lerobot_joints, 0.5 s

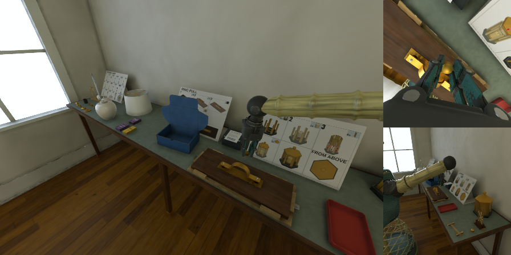R joints 134 54 45 114 -71 -74 -119, 665 -305 886, 1 -1 -100, -22 -98 1, 23. Torso joints 479. Camera 140 -6 1350, 85 -5 -52, -6 -100 0
{"j1.pos": 134.1, "j2.pos": 53.6, "j3.pos": 44.9, "j4.pos": 114.4, "j5.pos": -70.8, "j6.pos": -74.1, "j7.pos": -119.2, "grip.pos": 20, "t1.pos": 478.6}

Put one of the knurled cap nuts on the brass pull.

{"j1.pos": 132.1, "j2.pos": 49.3, "j3.pos": 48.4, "j4.pos": 117.7, "j5.pos": -70.0, "j6.pos": -72.4, "j7.pos": -125.6, "grip.pos": 11, "t1.pos": 478.8}
